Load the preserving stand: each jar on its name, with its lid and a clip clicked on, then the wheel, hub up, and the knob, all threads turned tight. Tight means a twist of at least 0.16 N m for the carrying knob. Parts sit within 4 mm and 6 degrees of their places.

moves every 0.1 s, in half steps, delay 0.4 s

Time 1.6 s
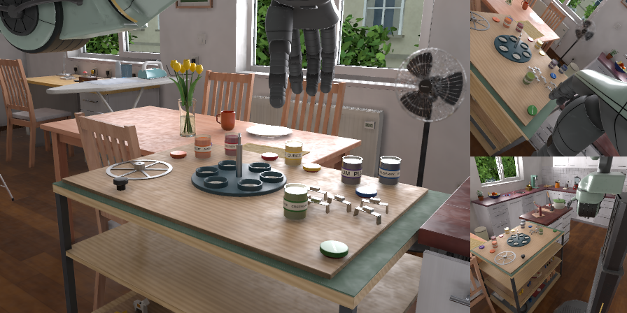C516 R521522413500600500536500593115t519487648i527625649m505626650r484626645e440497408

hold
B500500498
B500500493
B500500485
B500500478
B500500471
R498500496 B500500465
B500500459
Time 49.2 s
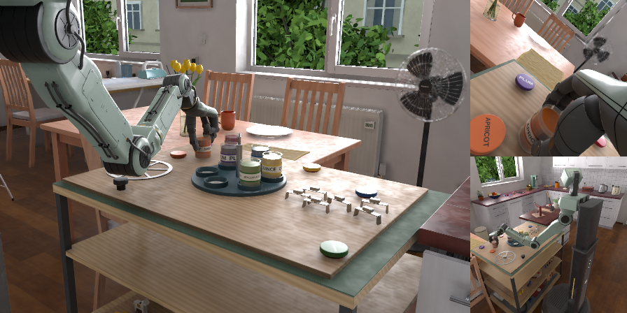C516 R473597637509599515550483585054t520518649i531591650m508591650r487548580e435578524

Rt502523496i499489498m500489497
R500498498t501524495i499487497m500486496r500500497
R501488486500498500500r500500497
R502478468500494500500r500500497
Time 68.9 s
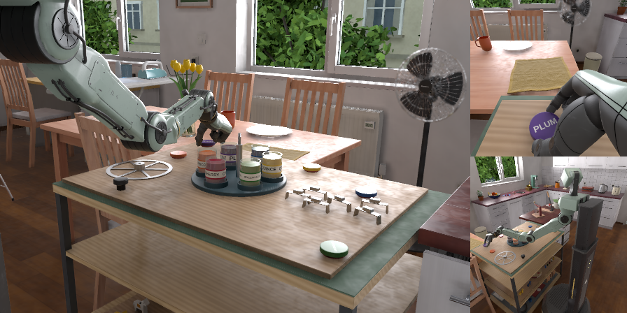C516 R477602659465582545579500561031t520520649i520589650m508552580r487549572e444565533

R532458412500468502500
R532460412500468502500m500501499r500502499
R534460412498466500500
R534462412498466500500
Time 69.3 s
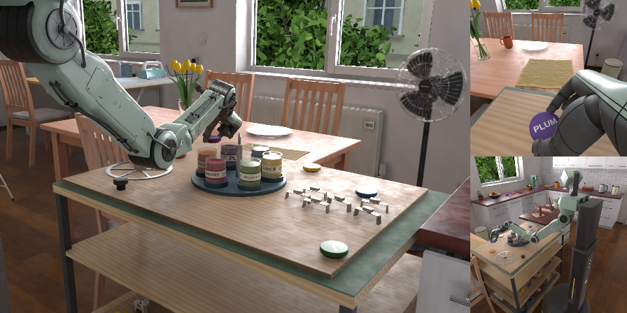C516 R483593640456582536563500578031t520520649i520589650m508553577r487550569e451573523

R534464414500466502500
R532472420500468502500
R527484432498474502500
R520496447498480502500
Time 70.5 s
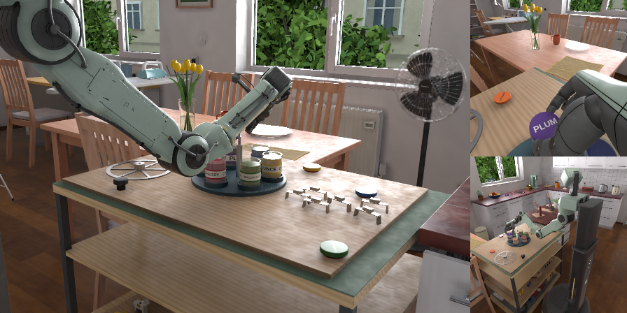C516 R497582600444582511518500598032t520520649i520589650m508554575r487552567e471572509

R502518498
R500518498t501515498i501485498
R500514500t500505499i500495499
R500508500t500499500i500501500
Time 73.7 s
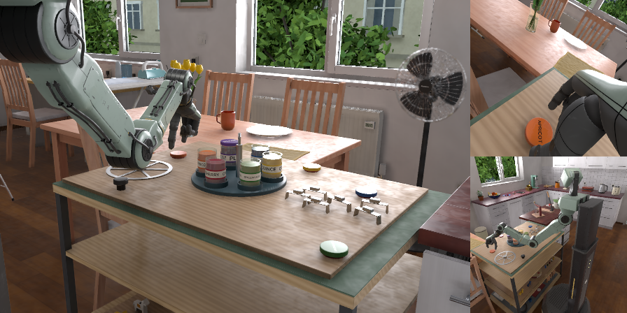C516 R452598638480598507535501594047t520511649i520602650m508552590r487548579e436575527

R500510498
R500520498
R500526500
R500528500t500502500i500498500
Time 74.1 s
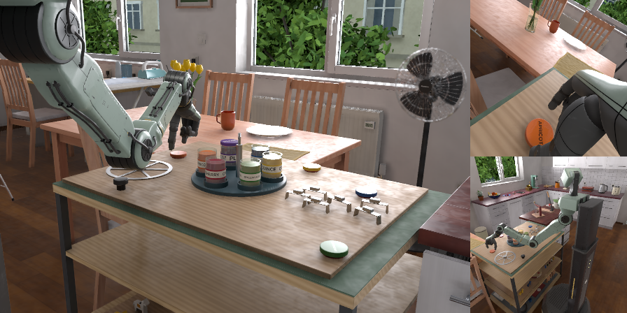C516 R452598638480598507535500594047t520511649i520602650m508552590r487548579e436575527

R500526500t500505500i500495500
R500520500t500505500
R500512500t500505500i500495500
R500506500t500504500i500495500
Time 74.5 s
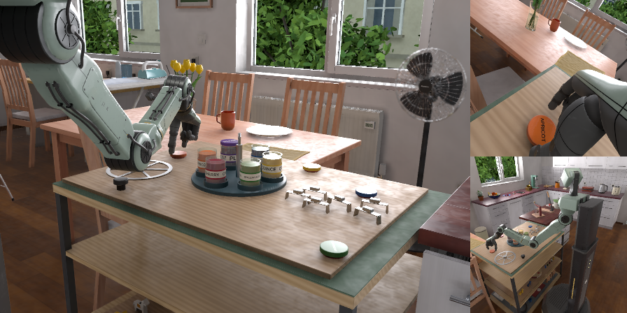C516 R452603638480598507535500594047t520511649i520602650m508552590r487548579e435576526

Rt500504500i500495500
Rt500504500i500495500
Rt500504500i500495500
Rt500504500i500495500
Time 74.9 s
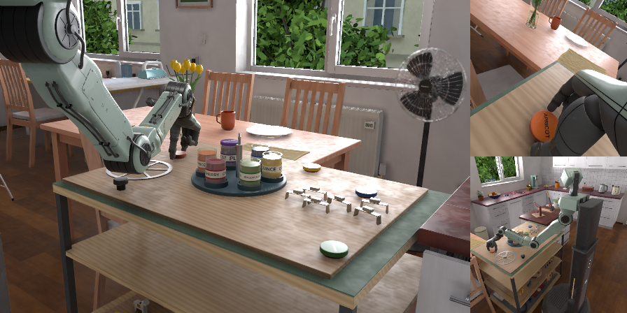C516 R452607638480598507535500594039t520516649i520596650m508552590r487548579e435577525

hold
Rt501511499i501490499m500500497r500501497
Rt501518497i502483497m500500496r500500496
Rt501519497i502482497
R502498498t501521496i502480496m500500496r500500497
R507486486m500500496r500500497
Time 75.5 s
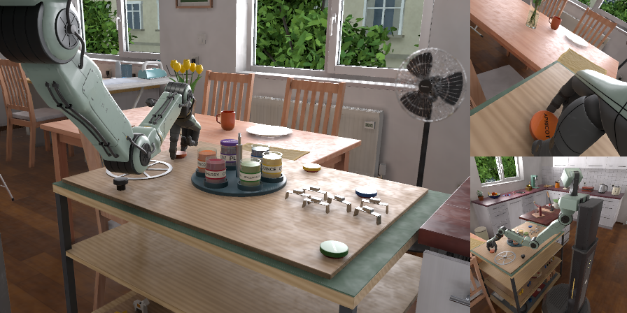C516 R452607638480598507535500594033t519519649i520591650m508552590r487548579e435577525

R514472473m500500496r500500497
R524460452i503479496m500500496r500501497
R535454432m500500496r500501497
R540452423
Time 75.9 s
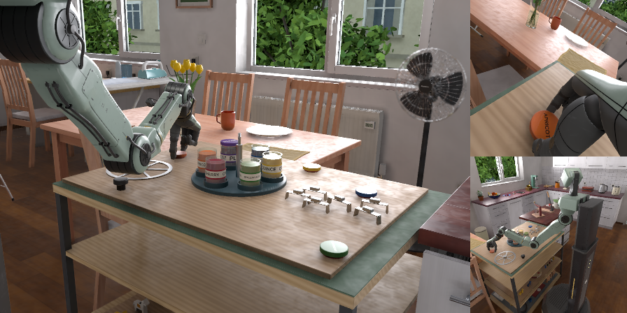C516 R452607638480598507535500594031t519521649i520590650m508552585r487548575e435577525

R542454419m500500497r500501497
R542456417
R542456415m500501498
R542458415r500502499
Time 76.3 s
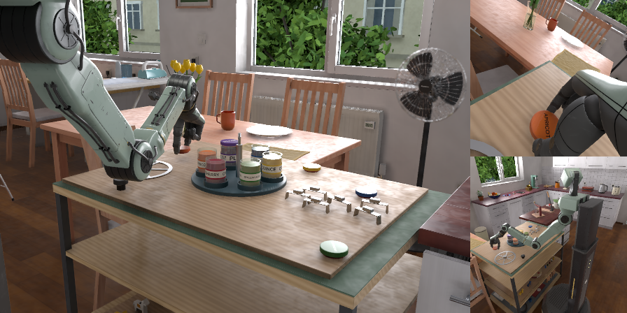C516 R457599628481598508535499594031t519521649i519590650m508552580r487549571e437581520

R544460417
R544464417
R542470419
R535480428
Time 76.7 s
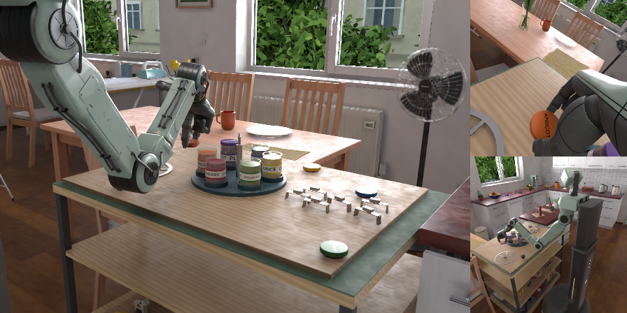C516 R467589609481598509536499593031t519521649i520590650m508553577r487550568e442585512

R530490442
R521504463
R509514481
hold
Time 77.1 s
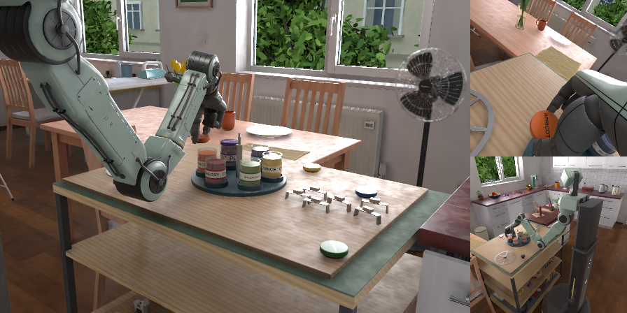C516 R476581591481598508535499594031t519521649i520590650m508553576r487552568e448587506

hold
R502500500
hold
hold
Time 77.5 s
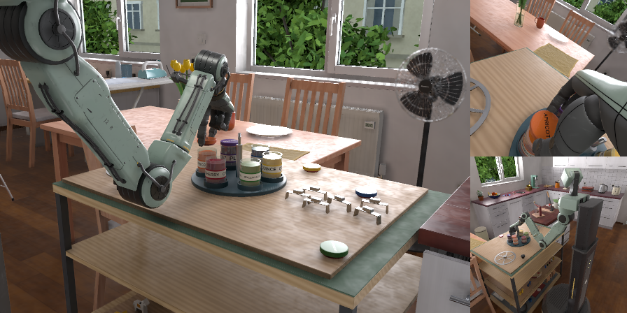C516 R481581582480598508535500594031t519521649i520590650m508553576r487552568e450589501

hold
R500508498
R500516498
R500520498
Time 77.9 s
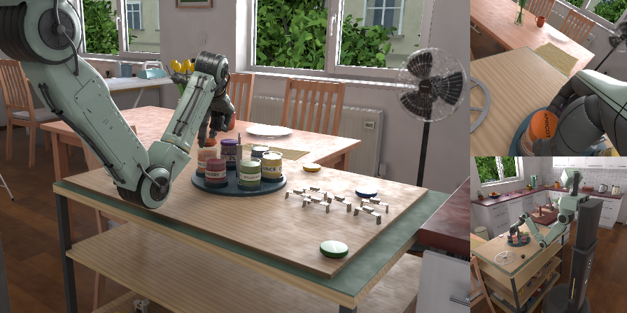C516 R481581582480598507535500594031t519521649i520590650m508553576r487552568e450589501

R500520498t501515498i502484497
R500514500t500505499i500495499
R500508500t500499500i500501500
R500506500
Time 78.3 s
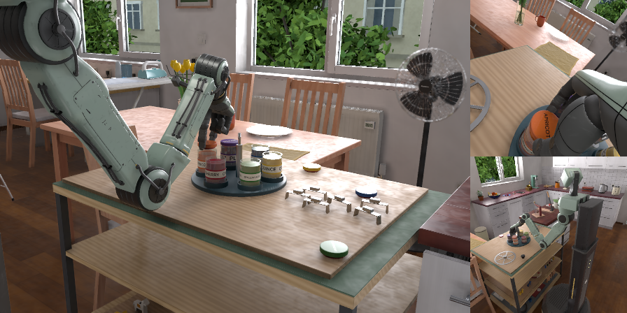C516 R481584582480598507535500594031t519521649i520590650m508553576r487552568e449590500

R500506500i500501500
Rt500499500
Rt500497500i500503500
Rt500493500i500507500m500499504r500498503
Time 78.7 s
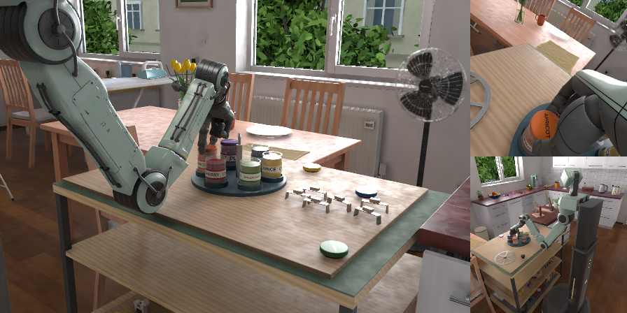C516 R481586582480598508535500594033t519520649i519592650m508553576r487552568e448591498

Rt500490500i500510500m500500507r500499506
Rt500493500i500507500m500500507r500499506
R500498500t500497500m500500507r500499507
R502480500m500499506r500498505
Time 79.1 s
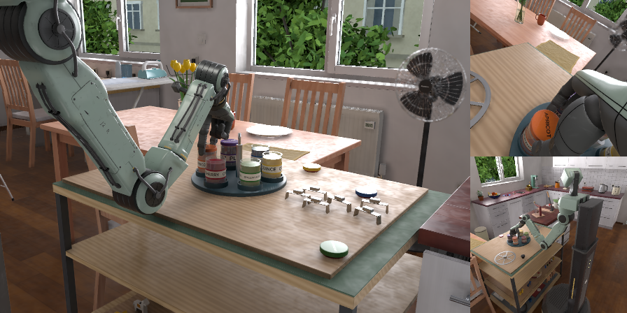C516 R481587582480598507535500594037t519518649i519594650m508553576r487552568e448591498

R508460505500502500500m500500505r500498505
R534458525498508498500m500500503
R565466545496512494500
R584478552496516494500
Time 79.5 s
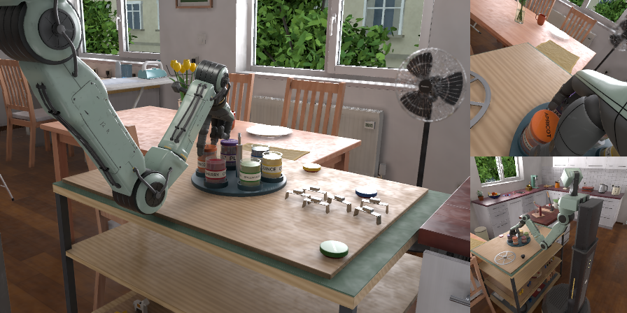C516 R481587582480598507535500594048t519510649i519602650m508553585r487550576e448591498

R595492549498520494500
R599500539499520492500
R602504531497520490500
R604506528497520490500
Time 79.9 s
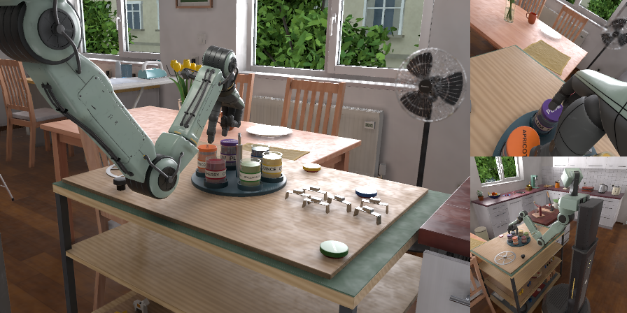C516 R491578588483598507541501591048t519510649i519602650m508552589r487548579e454585506

R604508526497520492500
R605508522497520492500
R607510518497520492500
R607516516497520492500
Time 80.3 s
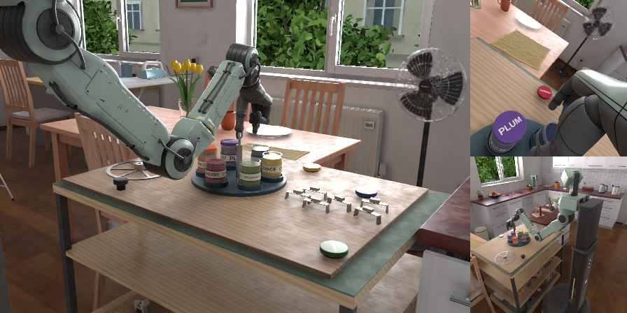C516 R513579597489599506555501584048t519510649i519602650m508552589r487548579e462575513

R603522513497520492500
R593530511497518492500
R583538510497514492500
R566546509498512494500
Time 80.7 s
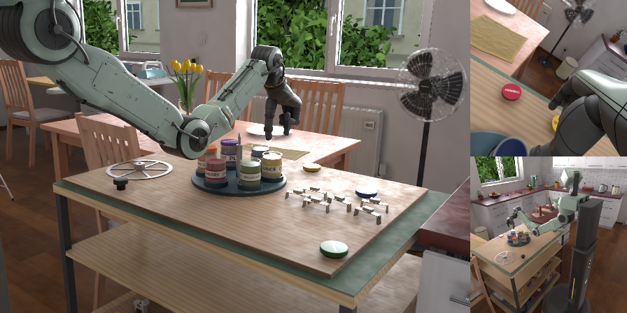C516 R537581601494600503566502575048t519510649i519602650m508552589r487548579e471564517

R546554505500508494500
R526552502500506496500
R512540501
R504524500
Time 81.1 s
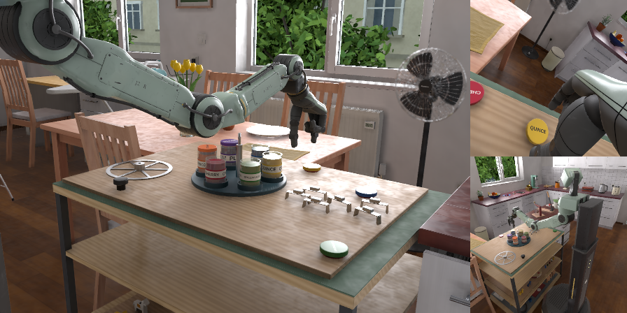C516 R557588604498600500575502566048t519510649i519602650m508552589r487548579e479552521

hold
hold
R500500500
hold
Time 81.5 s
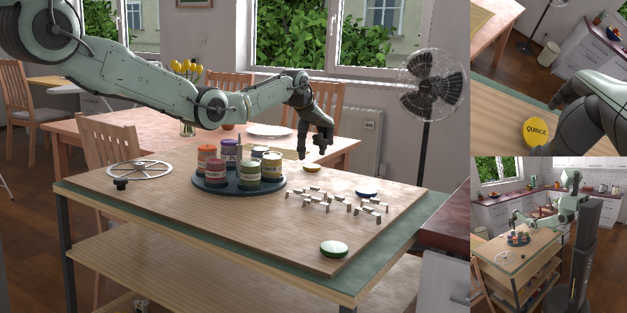C516 R562598605499600500577501563048t519510649i519602650m508552589r487548579e482547522

R500506500
R500514500
R500522500
R500528500
R500528500t500504500i500497500
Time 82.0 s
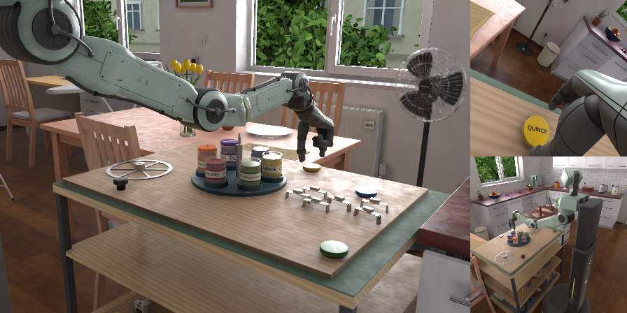C516 R562598604499600500577500563048t519510649i519602650m508552589r487548579e481548521

R498522500t500505500i500495500
R500514500t500505500
R500510500t500505500i500495500
R500506500t500504500i500495500
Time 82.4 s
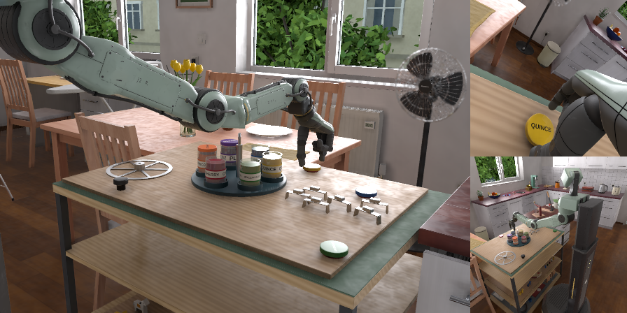C516 R562603605499600500577500563048t519510649i519602650m508552589r487548579e481549521

Rt500504500i500495500
Rt500504500i500495500
Rt500504500i500495500
Rt500499500i500499500
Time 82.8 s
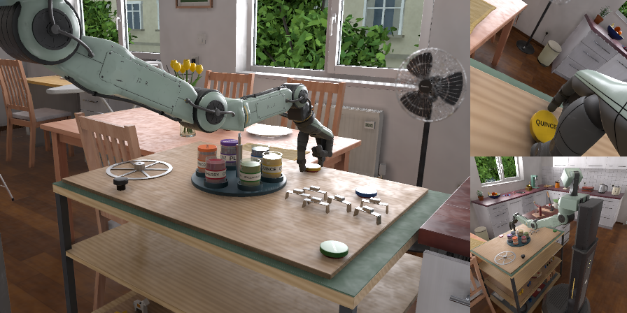C516 R562607604499600500577501563040t519515649i519597650m508552589r487548579e481549521

Rt501506499i501493499m500500499r500500499
Rt501513498i502486498m500500496r500500497
Rt502520497i503481497r500500496
Rm500500496
R496490496t501520497i502480496m500500496r500500497
R491472491m500500496r500500497
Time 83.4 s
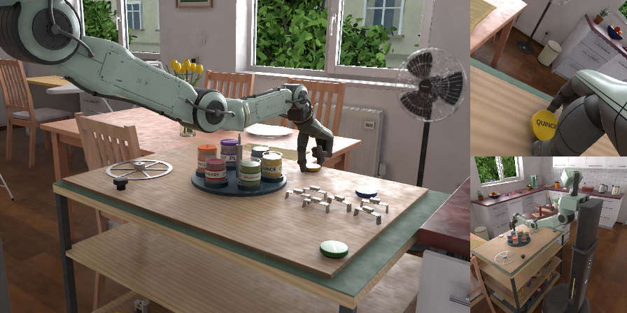C516 R562607605500600500577500563034t519519649i519592650m508552589r487548579e481549521

R481458483500502500500m500500496r500500497
R472452474500504500500m500500496r500501497
R466454467500506500500r500501497
R461454463498506500500m500500497r500501497
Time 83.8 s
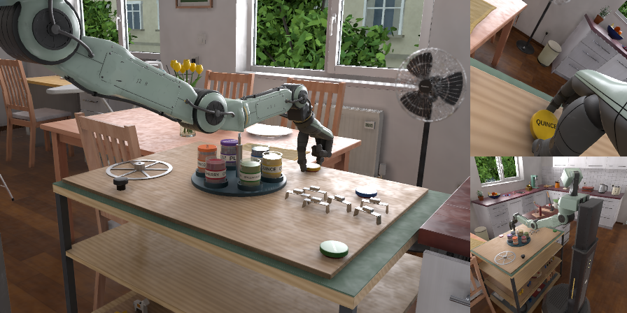C516 R562606604500600500577500563031t519521649i520590650m508553584r487548575e481550521

R455454459498506502500
R449452454498508502500m500501498r500501498
R444450448498508502500
R438450443498508502500
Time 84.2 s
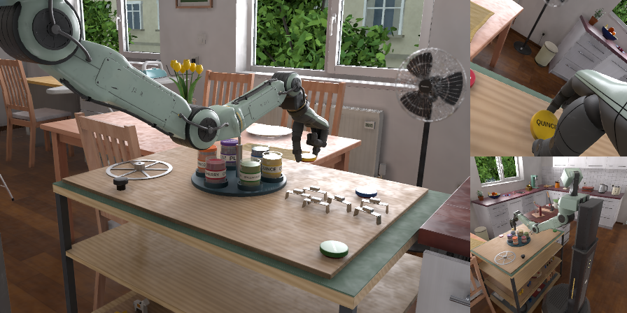C516 R556596599500600501579499561031t519521649i519590650m508553579r487549571e476560517

R434454441498508502500m500501499r500502499
R434460439498510502500
R442482446498508502500
R453506457498506504500
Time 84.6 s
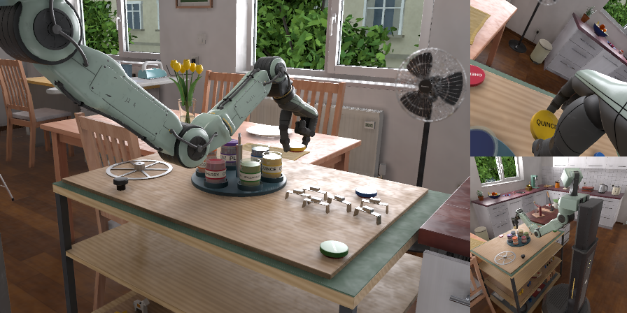C516 R545585589501600501582499557032t519521649i519590650m508553577r487550569e470569513

R474520474
R491522491498502502500
R498516500
R498506500
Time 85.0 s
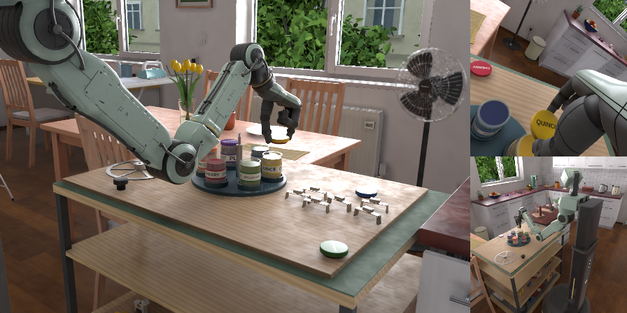C516 R531578576501600501586498551032t519521649i519590650m508554576r487552568e464578508

hold
hold
R500508500
R500516500
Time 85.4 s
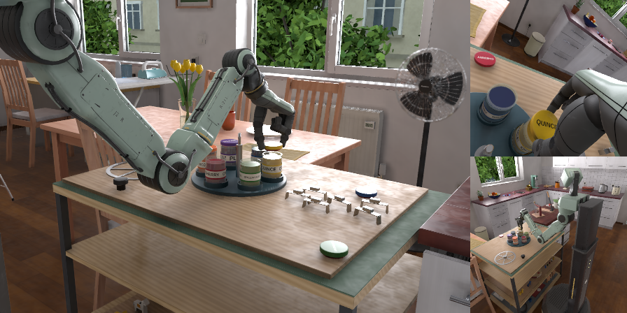C516 R528582572500600501587500549032t519521649i519590650m508554576r487552568e460581505

R500518500
R500518500t501515498i502485498
R500514500t500505499i500495499
R500508500t500499500i500501500
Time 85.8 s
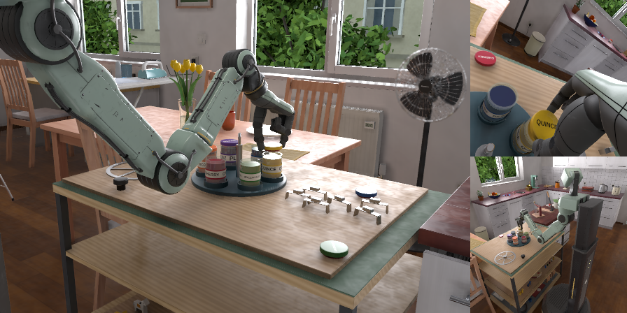C516 R528582572500600500587500549032t519521649i519590650m508554576r487552568e460582505

R500506500
Rt500499500i500501500
Rt500499500
R500502500t500497500i500503500
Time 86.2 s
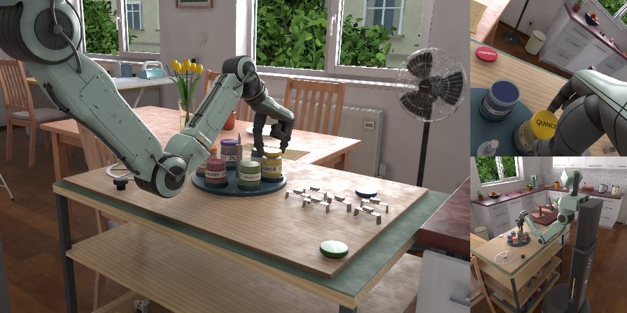C516 R528586572500600500587500549033t519520649i519590650m508554576r487552568e459583504

Rt500493500i500507500m500499504r500498503
Rt500491500i500510500m500498508r500497507
Rt500494500i500507500m500498509r500497508
Rm500499508r500498508
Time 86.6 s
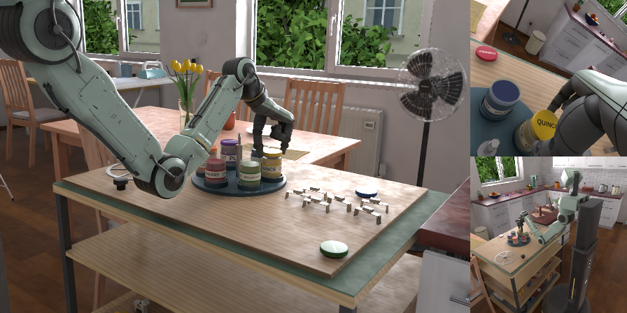C516 R528587572500600500587500549036t519518649i519592650m508554576r487552568e459583503

R502486498m500500506
R506468496r500500503
R529458490t500501500r500500502
R556458480m500500501
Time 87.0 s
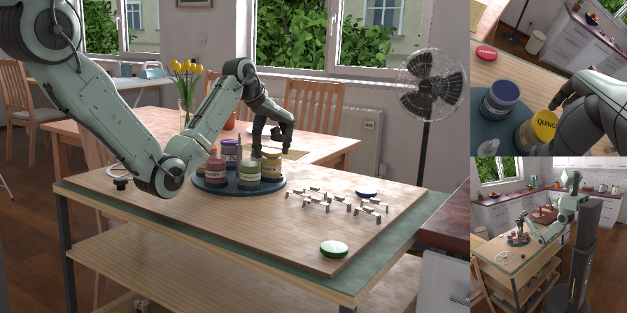C516 R528587572500600500587500549047t519510649i519601650m508552583r487549574e459584503

R576476469
R587500466
R589516466
R587522466
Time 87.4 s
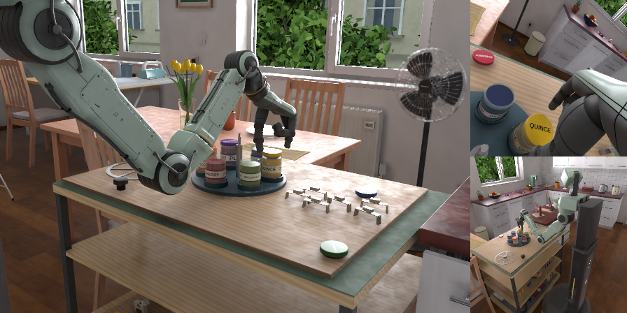C516 R530581571500600500587500549048t519510649i519602650m508552589r487548579e462581505

R587528466
R587532466
R585534466
R585536466
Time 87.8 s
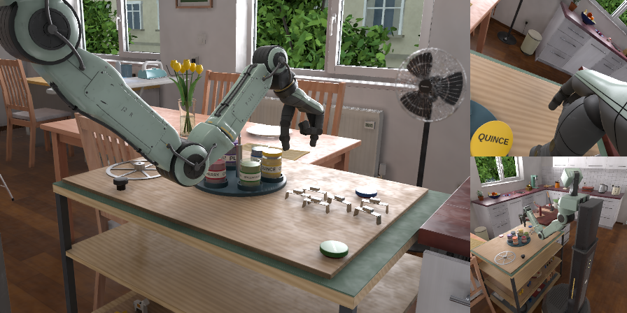C516 R549580564499600500587501549047t519510649i519602650m508552589r487548580e473575502

R582536470
R578534472
R566532475
R552530480
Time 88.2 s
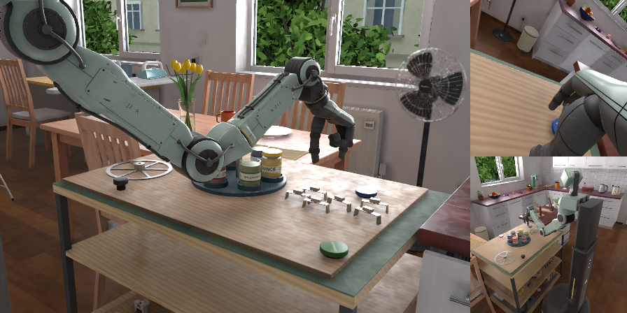C516 R568587557499600500587501549047t519511649i519602650m508552589r487548580e481571498

R535524488
R519518493
R508510497
hold
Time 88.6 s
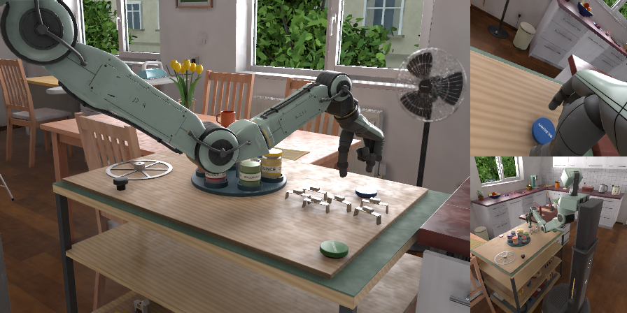C516 R585594550499600500587501549047t519511649i519602650m508552589r487548580e489564494

hold
R500508500
R500518500
R500528500
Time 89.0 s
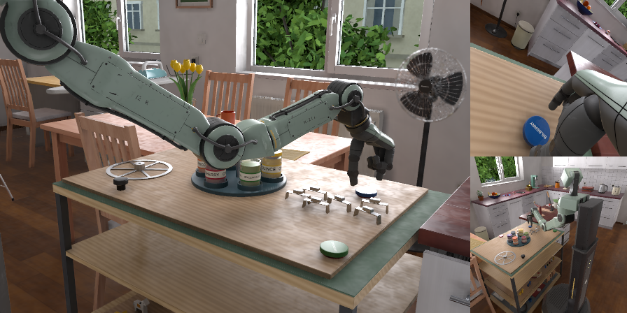C516 R590598548499600500587500549047t519511649i519602650m508552589r487548580e492562493

R500530500t500502500i500498500
R500526500t500505500i500495500
R500518500t500505500
R500512500t500505500i500495500
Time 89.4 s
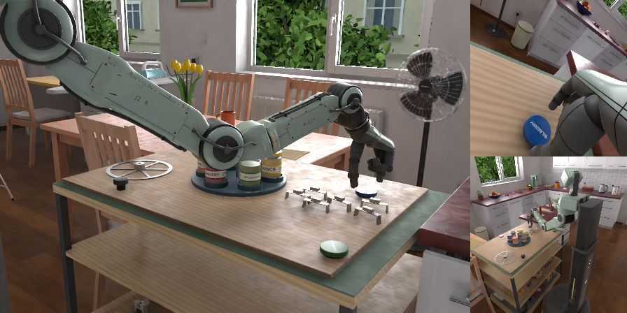C516 R591600548500600500587500549047t519511649i519602650m508552589r487548580e491563493

R500508500t500504500i500495500
Rt500504500i500495500
Rt500504500i500495500
Rt500504500i500495500
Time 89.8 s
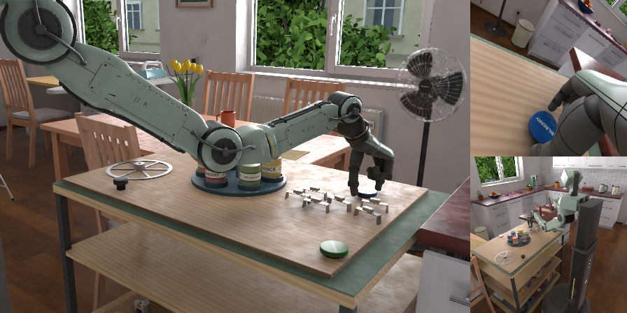C516 R591606548500600500587500549041t519514649i519598650m508552589r487548580e491564492

Rt500504500i500495500
Rt501503500i501496500
Rt501511499i502489499m500500497r500500497
Rt502518497i503482497m500500496r500500496
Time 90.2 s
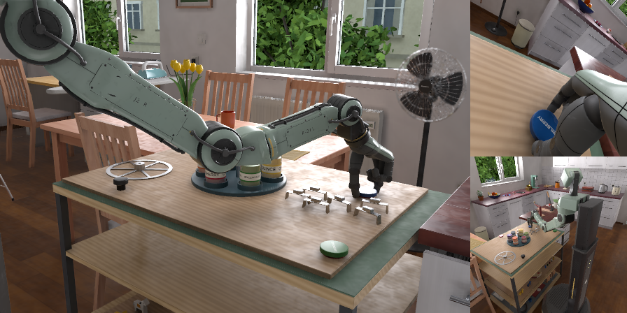C516 R591607548500600500587500549034t519519649i519592650m508552589r487548580e490564492

Rt501519497
R496498502t501521496i502480496m500500496r500500496
R485494511m500500496
R472486524m500500496r500500497
R453476543i503479496m500500496r500501497
R438468556
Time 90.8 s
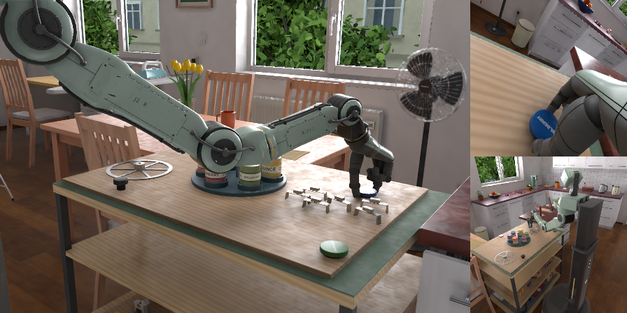C516 R591607548500600500587500549031t520521649i520590650m508552586r487548576e490564492

R431466561m500500496r500501497
R431464561
R429464561m500501497r500501497
R429464561
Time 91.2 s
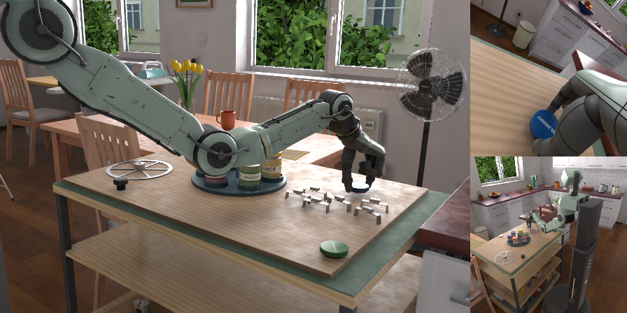C516 R585604553500600501587500549031t519521649i519590650m508552581r487549572e487567494

R427464561
R427464561t502520497m500501499r499502499
R428464559
R426464557
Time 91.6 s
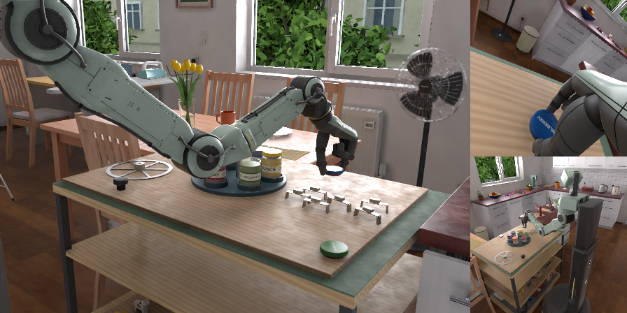C516 R569596567501600500587499549031t519521649i520590650m508552577r487550569e479570501

R422466553
R418468550
R417472544
R419478534
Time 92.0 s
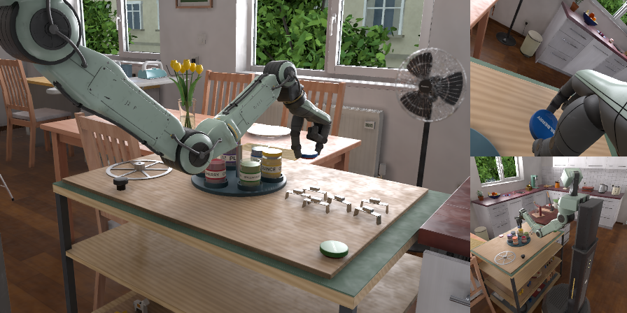C516 R553588580500600500587499549032t519521649i520590650m508554576r486552567e473570509

R428490523
R441500512
R462508505
R480512503
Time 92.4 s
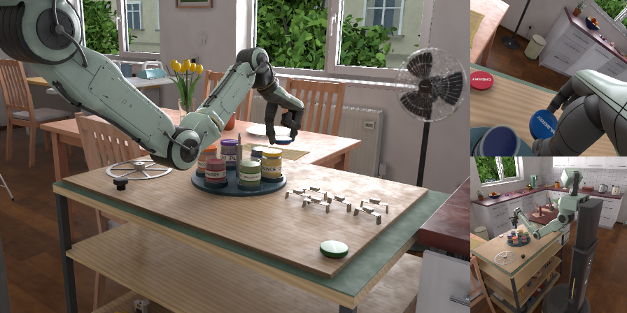C516 R534581591500600500587499549032t519521649i520590650m508554575r486552567e465571516

R492510499
hold
hold
R502508500
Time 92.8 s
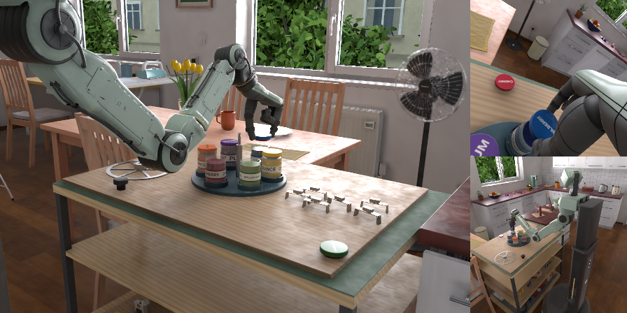C516 R521580595501600500587499549032t519521649i520590650m508554575r486552567e458573518

R502516498
R502518498
R502518500t502515497i501485497
R500514500t501505499i501495499
